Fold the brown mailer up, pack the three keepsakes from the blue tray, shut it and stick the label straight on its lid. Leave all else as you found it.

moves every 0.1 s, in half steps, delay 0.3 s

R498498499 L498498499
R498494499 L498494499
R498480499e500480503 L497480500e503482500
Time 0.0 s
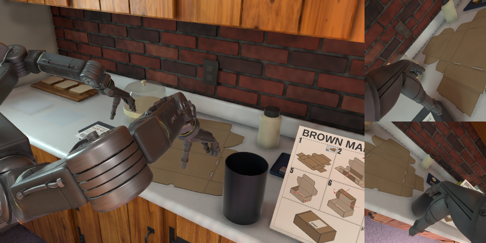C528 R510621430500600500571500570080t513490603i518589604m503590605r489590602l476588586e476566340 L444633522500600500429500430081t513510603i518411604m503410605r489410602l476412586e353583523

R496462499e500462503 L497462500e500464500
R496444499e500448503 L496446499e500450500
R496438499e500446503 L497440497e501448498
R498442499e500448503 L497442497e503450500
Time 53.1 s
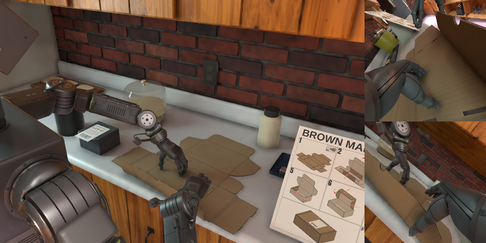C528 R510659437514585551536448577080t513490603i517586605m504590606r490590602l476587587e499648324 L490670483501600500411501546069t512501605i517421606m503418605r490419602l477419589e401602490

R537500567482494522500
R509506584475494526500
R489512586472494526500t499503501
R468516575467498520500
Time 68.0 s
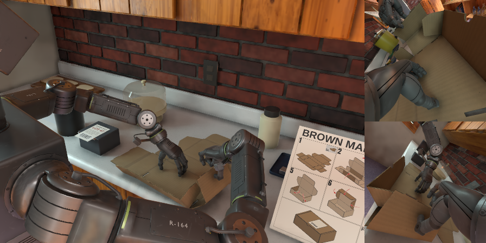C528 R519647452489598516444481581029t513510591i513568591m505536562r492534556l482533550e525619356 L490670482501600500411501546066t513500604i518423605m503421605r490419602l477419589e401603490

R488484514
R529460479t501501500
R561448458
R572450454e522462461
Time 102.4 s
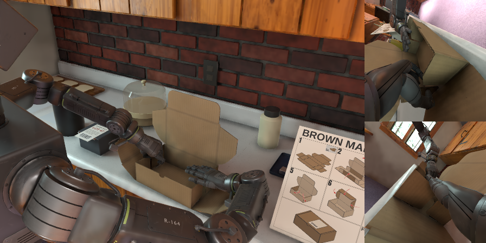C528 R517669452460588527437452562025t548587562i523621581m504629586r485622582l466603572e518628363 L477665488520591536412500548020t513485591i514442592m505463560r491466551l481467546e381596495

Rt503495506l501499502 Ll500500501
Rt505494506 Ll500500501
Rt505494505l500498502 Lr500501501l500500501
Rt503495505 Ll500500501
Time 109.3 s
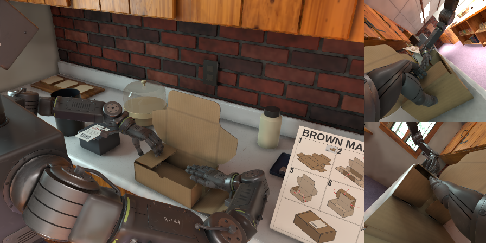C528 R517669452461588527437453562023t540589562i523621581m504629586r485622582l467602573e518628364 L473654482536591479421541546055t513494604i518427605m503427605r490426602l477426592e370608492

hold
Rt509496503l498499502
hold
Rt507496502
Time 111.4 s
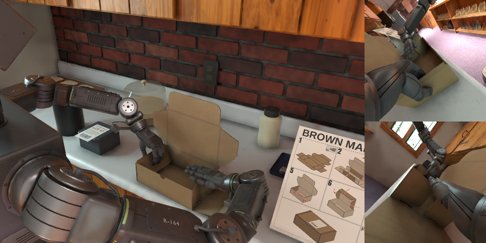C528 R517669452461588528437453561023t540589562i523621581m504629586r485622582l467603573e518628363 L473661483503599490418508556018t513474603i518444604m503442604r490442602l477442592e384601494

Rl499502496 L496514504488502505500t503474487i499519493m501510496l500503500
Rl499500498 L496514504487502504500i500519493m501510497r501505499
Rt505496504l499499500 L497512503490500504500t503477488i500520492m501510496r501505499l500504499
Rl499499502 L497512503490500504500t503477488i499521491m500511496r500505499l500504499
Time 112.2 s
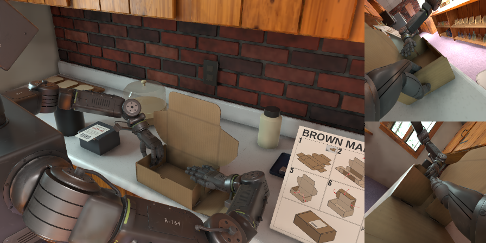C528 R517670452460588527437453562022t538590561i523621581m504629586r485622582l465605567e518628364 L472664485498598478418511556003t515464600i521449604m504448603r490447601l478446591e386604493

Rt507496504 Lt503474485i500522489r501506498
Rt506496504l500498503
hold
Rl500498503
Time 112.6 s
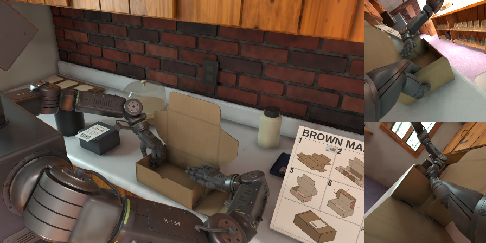C528 R517670452460588527437453562022t537590562i523621581m504629586r485621582l466604569e518628364 L471664485496597475418511557003t514464601i518449605m503448604r489448601l477446591e388605493

Rt507496503
Rt506497503l501498503 Lt503475486m501512494
Rt507497503l501498503
Rt506497503 L497516500t501480490i500518492m501510495r500504499
Rt506497502l500498503 L500524497t500485494i500514494m500509496
L503534494t499490496i501512495m500507496r500503499
Rt507496502 L507542493499500501500t502485493i503510496m500504499r500501500l500501500
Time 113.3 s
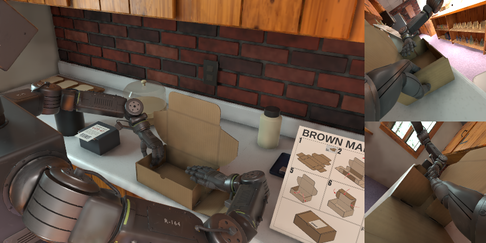C528 R517669452461588527437453562023t539589563i523621581m504629586r485622581l467603571e518628364 L471664484495597475419511557003t514464601i516449604m504449603r490448601l477447591e388605493

L507540493t502485493i501508497m500502500r500501500
Rl499499501 L505530493t502485494m500501501
Rt507497502l499499501 Lt501486495i500506498
L503528494t501487495
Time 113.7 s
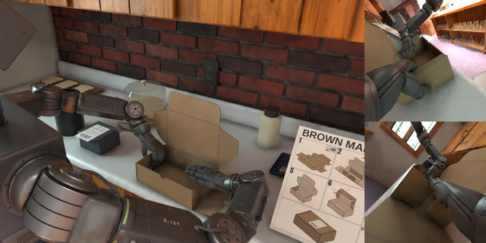C528 R516669452461588528437453562023t538589563i523621581m504629586r485622581l467603572e518628364 L472666484496597475419511557004t514467602i517451603m504450603r490449601l477448591e389607492

Rt508497501 Li500505499m500501500
Lt500487496
Lt500488496
Lt500491497i500504499
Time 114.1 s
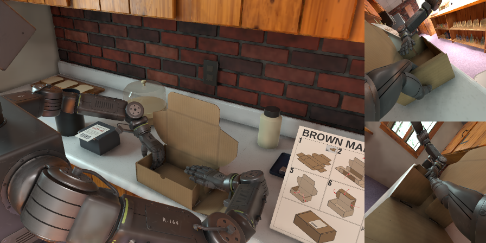C528 R516669452461588527437453562023t538589563i523621581m504629586r485622581l466603571e518628364 L472667484496597476419511558005t514468602i518451603m504450603r490449601l477448591e389607492

Rt509496502 Lt500496499i500501500m499500500
Rt508497502 Lt500500499i500499500m500499500r500499500l500499500
Rt509496502 Lt500500499i500498500m500498500r500498500l500498500
Rt508497502 Lt500500499i500497500m501497500r500497500l500497500
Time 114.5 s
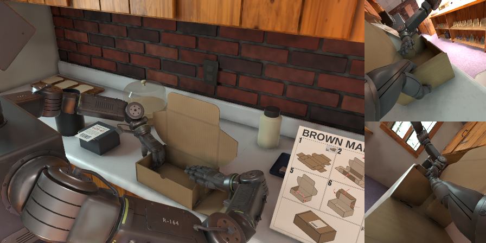C528 R516669452461588527437453562022t537589562i523621581m504629586r485622581l466603571e518628364 L472667484496597477419511558006t514469603i517451604m504450604r490449601l476448591e389607492

Lt500500499
Lt500499500l501498500
Rt508496501l500499501 L500522494t500499500m500499500r500499500
hold
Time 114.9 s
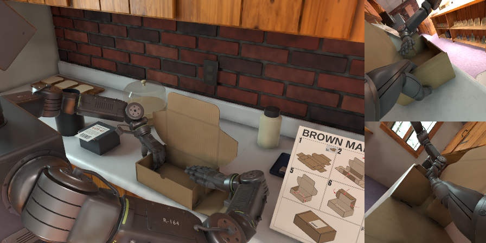C528 R516669452461588527437453562022t538590562i523621581m504629586r485622581l466603571e518628364 L473667484498597477419511557012t515472602i517449604m504448604r490447601l476445591e389607492

L499522496
L499522496t500498500l502499500
Rt510496502l499498502 L499522496
Rt509497502 L499518496495500507500t500500499i500498500m500498500r500498500l502497500
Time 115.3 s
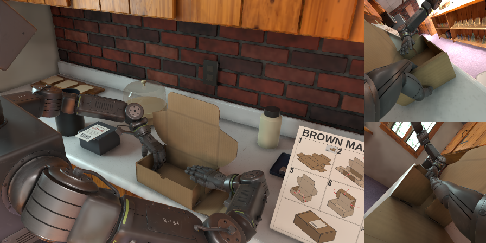C528 R516670452461588527437453562022t537590561i523621581m504629586r485622581l467604571e518628364 L473667484498597477419512557013t515473603i517448604m504447604r490446601l476444591e389607492

L497494494503500500500t499508501i500491501m500492501r500492501l502492500e494484505
Rt507497502 L496462493512498492500t498512501i500490501m499492501r500492501l502491500
L495426494514496482500t498511502m499493501r500493501l501490500
Rt505497503 L489402499512496478500t499506501l499496500
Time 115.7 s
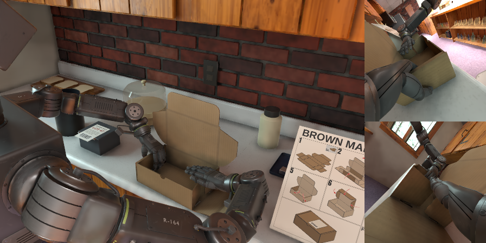C528 R517670452461588527437453562022t538590561i523621581m504629586r485622581l467603572e518628364 L473667484498598479419511557017t514474603i517446604m504444604r490443601l477441591e388606492

L476414509511498479500i500498501l499500500
Rt505498503 L467442517509498483500i500499500
L472482514i500499500
L485512508
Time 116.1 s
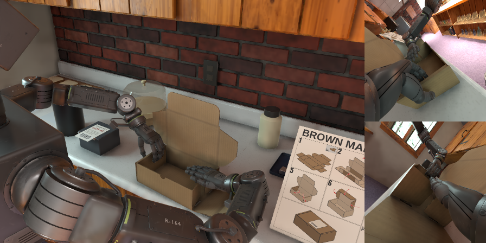C528 R517670452461588527437453562022t538590562i523621581m504629586r485622581l467603572e518628363 L471653484510599487419516557035t513484604i517438605m503437605r490437602l477433591e378599495

Rt504497502 L497530503
L501534499500500500500e507510499
Rt505496503 L501530499
Lm500499502
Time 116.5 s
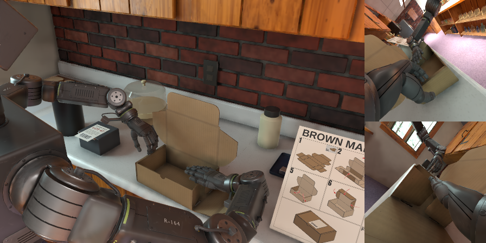C528 R516670452461588527437453562022t539590562i523621581m504629586r485622581l466603572e518628363 L467652486515598490419518556035t513485604i517437605m503437604r490436602l477434591e373599494

Rt509496503 Lm500499503
Lm500499504
Rt509496502
Lm500499505
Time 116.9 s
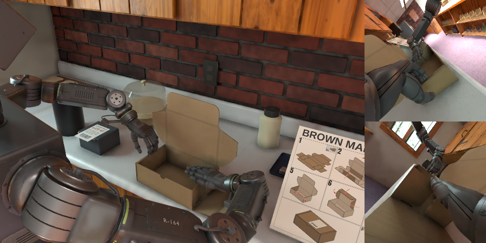C528 R516670452461588527437453562022t536590562i523621581m504629586r485622581l466603572e518628364 L468653486517598489420520556035t513485604i517437605m503437603r490436602l477434591e373599494

Li501500501
R499516496
R503508494t509497502 Lm499499505
R508500490500500500500t510496502 L500526500
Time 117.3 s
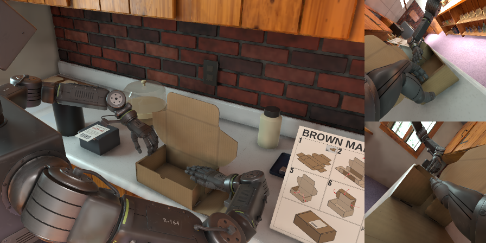C528 R516670452461588527437453562022t536590562i523621581m504629586r485622581l466603572e518628364 L468653486517598489420520556035t513485604i518437605m504437603r490436602l477434591e372599494

R505490493500502500500t508497502 Lm499498505
R500478497l500500501 L499522501m499498505
R496460501l500501499 L499500501i500499500m499497506
R496438501t503500500 L501476499t500503500i499496500m499494505r500497500l500498500
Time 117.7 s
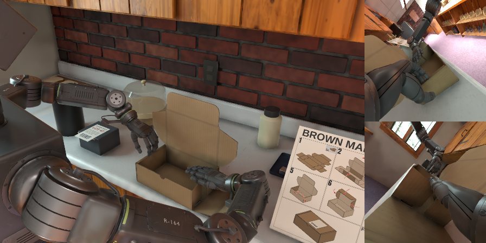C528 R517669451461588527437453562024t539588563i523621581m504629586r485622581l466602573e519628363 L468652486517598489420520556035t513485604i518437606m504438604r490436602l477434591e372599494

R503424494t503501499l500502498e521468478 L525466486505492512500t500508500i499491500m499486504r500492500l500492500
R514416482l500502498e524462476 L551462467509482516500t500512500i500488500m499484499r500488500l500489500
R524412470e524460476 L577470448512472522500m500492497
R531412463t499501499l500501498e521462478 L589484440512468522500m501498496
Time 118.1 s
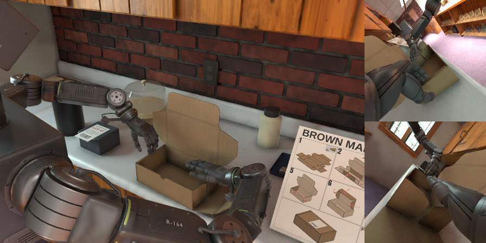C528 R517660451461588527438453563025t546587564i523621581m504629586r485622581l466602574e521625359 L469650486514598490419517555042t513487604i518433606m503432609r490433602l477432592e373597495

R537414463t500500499e519460482 L574518451511474517500l500499500
R535420468e518458484 L550552468507482510500
R522446480l500501499e512470492 L522584485504490504500
R508472490t501500500e506484497 L506598495
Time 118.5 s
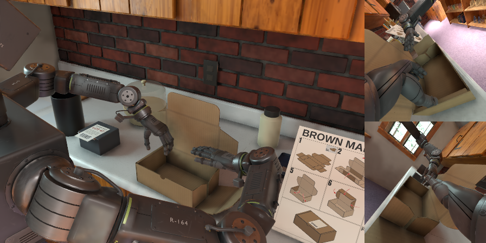C528 R523644446461588527438453563024t546588562i523621581m504629586r485622581l466603572e525618354 L483647478502600498409503542060t513497604i518424606m503424606r490424602l477423591e389588494

L499594499
Rl500501498 L496582498e517542492
L496564498
L499550499
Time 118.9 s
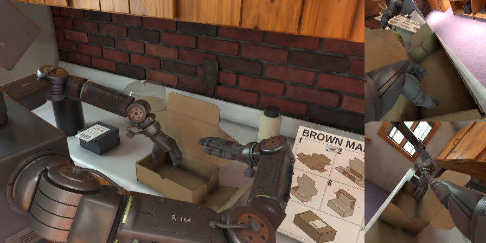C528 R526637443461588527438453563025t547587562i523621581m504629586r485622581l466604571e527614352 L486663476500600500407500538060t513497604i518424606m504424605r490424602l477423591e395594493

Rl500501499 L499530499
hold
hold
Rl500501498
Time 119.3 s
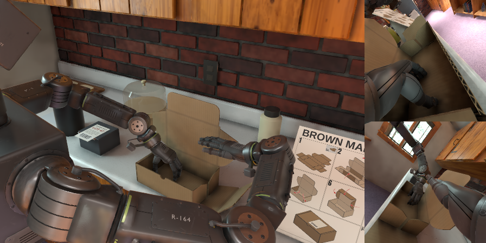C528 R525637443461588527438453562024t547588562i523621581m504629586r485622581l467603573e527613352 L486670476501600500407501537060t512498604i518425606m503425605r490424602l477423591e397598492

hold
hold
Rt501500500l499501499 Li499498499
Rt507495503i499496505m500498502r500500501 Lt500498501m499498501
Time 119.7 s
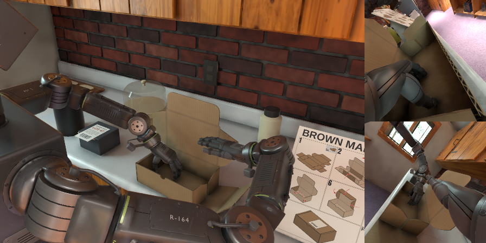C528 R526637443461588527438453562024t547588562i523621581m504629586r485622581l467603572e527614353 L486670476501600500407501537060t512498604i518425606m504425605r490424602l477423591e397598492

Rt518475515i498490510m500489509r501495505l500501499
Rt513451531i496477519m499482514r502487512l503495505
Rt488430538i496477517m499472515r503481515l507490511 Lt501497501m499497502
Rt454428529m500473511r503481513l508489511 Lm499496502
Rt455447514i499490505m500483506r502487507l507488510 Lt501496501i500499501
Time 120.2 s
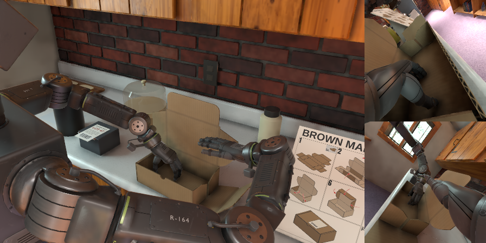C528 R526637443461588527438453562031t559575571i521614589m504622592r486619585l466604571e527614353 L486670476501600500407500538061t512499604i517424605m503426604r490424602l477423591e397598492

Rt468471501i500494503m500490502r501488505l504493505 Li501500501m500495502
Rt487486497r501491503
R503500497499500499500t493501499i500495502m500494500r500491502l501498502 Lt501498500m500497501
R521500481495506491500t497509500i500491501m500491500r500489501l501494503 Lt500492500i500505500m500501500
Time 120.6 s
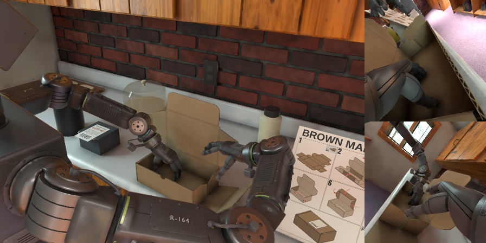C528 R526637443461588527438453562080t522498606i518592603m503594605r489598599l475590584e527614353 L486670476500600501407500538061t512498605i517423605m503426605r490424602l477423591e397598492

R541500462489512483500t498512500i500487501m500488500r500487500l501491505 Lt501484500i500509500m500503500
R556500449485516478500t499505500i500488500m500488500r500488500l500491504 Lt501480499i500512500m500504500
R559500443484516477500t500505500i500496500m500495500r500495500l500495502 Lt501482499i500511500
R562502443484516477500i500497500m500495500r500495500l500497501 Lt500485500i500509501m500502501
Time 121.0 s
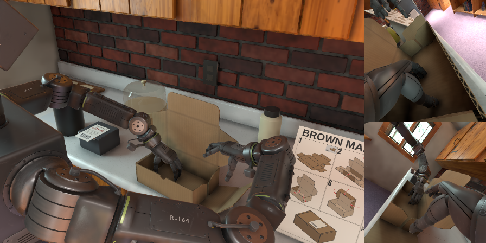C528 R528637441464590526438456565073t513498605i518583606m503584605r489585602l477583588e527612350 L486670476501600500407500538061t513498605i518423605m504426605r490424602l477423591e397598492

R562506443484516477500t500506500i500498500m500499500r500497500l500498501 L494524500t500489500i500506500
R565518444485514481500t501516499i500491500m500496500 Lt500491500i500504500m500500501
R568530444489510485500t500503500i500499500m500499500e503480473 Lt500494500i500503500m500499500
R566546448492506491500t500496500m500499500e501482480 Lt500495500i500502500
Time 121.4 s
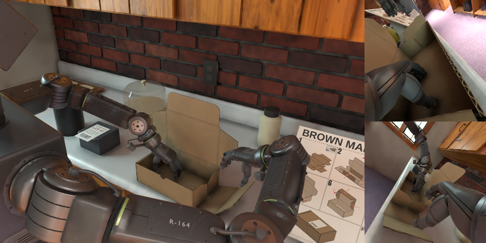C528 R539637430480596521439471574058t513504604i518575605m503575605r489575602l477576591e529608341 L486670476501600500407501537059t513497605i518425605m504427605r490424602l477423591e397598492

R557560456495504494500 Li500501501
R531582477 Lt500496501m500498501
R503592500 Li500500501
R476570522501502501500 Lt500497501
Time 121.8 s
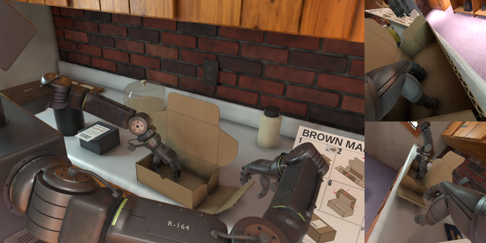C528 R551643420489598516442481579052t513508604i518572605m503573605r489574602l477575592e529605337 L486670476501600500407501537059t512498604i518425605m504427604r490424602l477423591e397598492

R459538532504500504500
R450514540510498508500 Lm500498500
R447506543515494511500 Li500499500
R444490546519492515500e497514511
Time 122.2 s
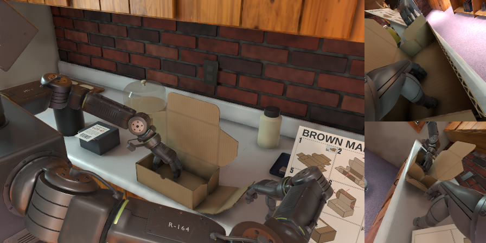C528 R552657420489598515443481580055t513505604i518573605m503573605r489574602l477575592e528611339 L486670476501600500407501537059t512498605i517426606m504427605r490424602l477423591e397598492

R444472546520490517500
R444462548522488518500
R441464551523486519500
R438472554526486522500
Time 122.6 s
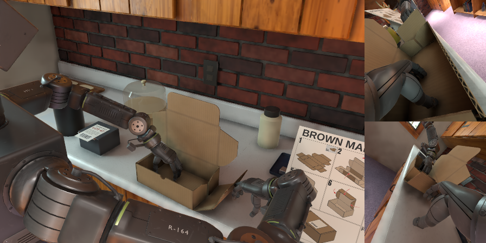C528 R542657428481595524442470575055t513505604i518573605m503573605r489574602l477575592e527613340 L486670476501600500407501537060t512498605i517426605m504426605r490424602l477423591e397598492

R437482555526486522500
R437494555523488522500
R435504556519488518500t500501500m500499500 Lt501498500
R438512551508490509500
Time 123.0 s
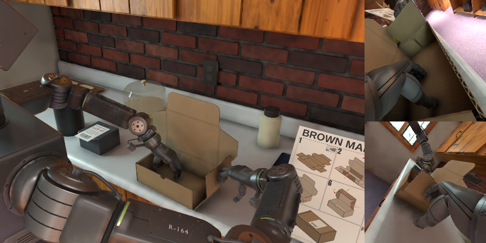C528 R531651437468588535441452565055t513505604i518572605m503573605r489574602l477575592e525618345 L486670476501600500407501537060t512498605i517426605m504426605r490424602l477423591e397598492

R446514544496494496500
R459514532485498484500
R472512523480500478500
R481512518477500475500m500501500
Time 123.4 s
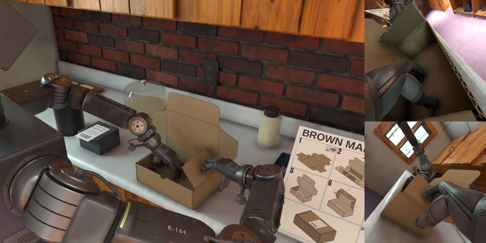C528 R519651446458581540441441556054t513506604i518572605m503573605r489574602l477575592e523623352 L486670476501600500407501537060t512498604i517426605m504426605r490424602l477423591e397598492

R484510515478500476500
R488508511484500482500
hold
Rm500500501
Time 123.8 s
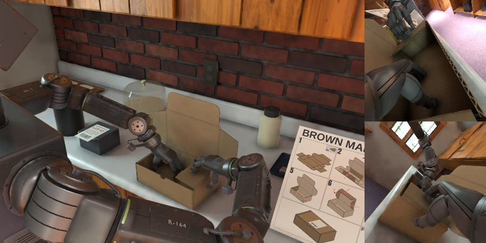C528 R515653450468590530434457561054t513506604i518573605m503573605r489574602l477575592e524619355 L486670476501600500407501537060t512498604i517426605m504426605r490424602l477423591e397598492

hold
hold
R498506504488500490500t500502500i500498500m500498500r500498500l500498500
R495510507477500478500t500506500i500497500r500495500l500496500
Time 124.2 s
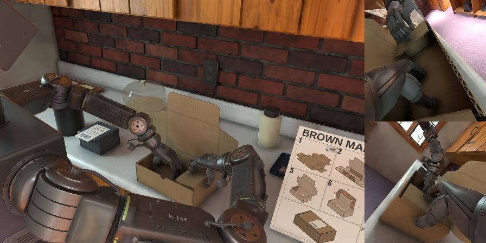C528 R514654451474593525432464564054t513506604i518573605m503573605r489574602l477575592e525618356 L486670476501600500407501537060t512498604i517426605m504426605r490424602l477423591e397598492

R494514508470500470500t501521497i500489499m500494499r500496500e510462532
R495516507472498469500t502535492i499482498m500490499r500495500l500496500e508462533
R500518506478496479500t502526495i500488499m500492499
R503522506485492489500t502528493i500488498m500491499r500494500l500494500
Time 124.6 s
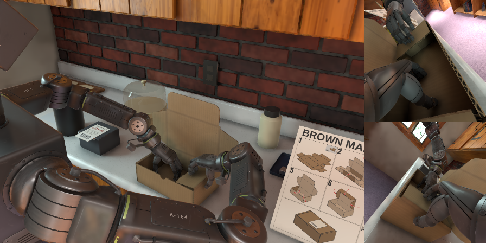C528 R514655451481597518429474566050t513509604i518571605m503572605r489571602l477572592e526615359 L486670476501600500407501537060t512498604i517426605m504426605r490424602l477423591e397598492

R504526507490490498500t502526493r500494500l500494500
R502530509493488501500t501528491i500488497m500492499r500492500l500492500
R501528507493492504500
R500526506494494505500t501525491
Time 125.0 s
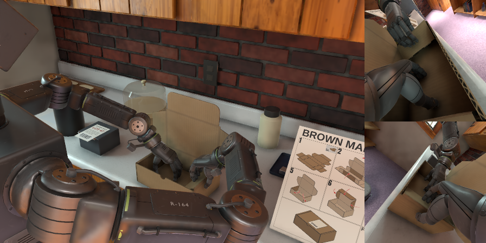C528 R515658450493600505426492566028t514519603i518559604m503562604r489565602l477566592e526611363 L487670476501600500407501537061t512499604i517427605m504426605r490424602l477423591e397598492

R500526506493498507500
R501528504493498507500t502525490i499492498m500498499
R501526504492498510500
R501526504492498510500t502525489i499491497
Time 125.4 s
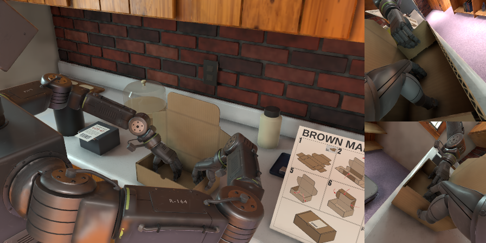C528 R516660450492600500423493563017t514525602i518554603m503556603r489559602l477560592e525612366 L486670476501600500407501537061t512499604i517427605m504426605r490424602l477423591e397598492

R498524504494500511500
R498522504494500511500t502523490i499490497m500498500e495502518
R498522504494498511500t502523490m500497500e495498518
R498522504492498510500t502523489i500489497e495496521
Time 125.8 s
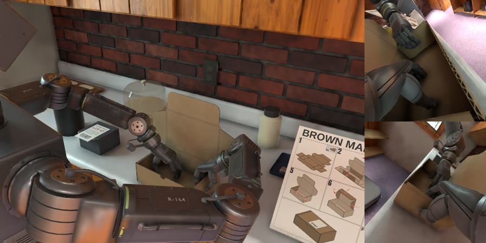C528 R518662449486599496423492563012t515530601i518553603m503555603r489558602l477560592e524613369 L486670476501600500407501537061t511499604i516426605m504425605r490424602l477423591e397598492

R497520506493498507500t502523488e493498520
R495520507494500505500i500488496m500497499e495500518
R495520507494500505500t502522488i499487495m501496498e494498517
R495518507494500505500t502523488e494500517
